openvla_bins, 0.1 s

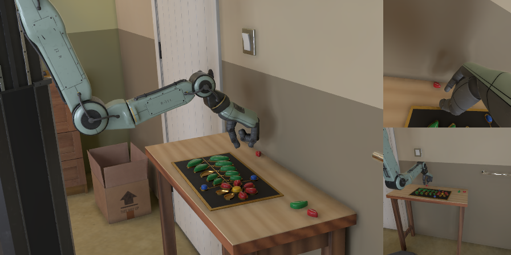R 171 51 1577, 8 85 52, 100 -4 -8, 12, tips 19 34 149, 21 78 151, 8 52 90, -13 48 80. Base. Camera 575, -7 -96 -29

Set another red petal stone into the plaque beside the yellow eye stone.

131 128 136 133 146 133 27 128 128 128 128 128 128 128 128 128 128 128 128 128 128 128
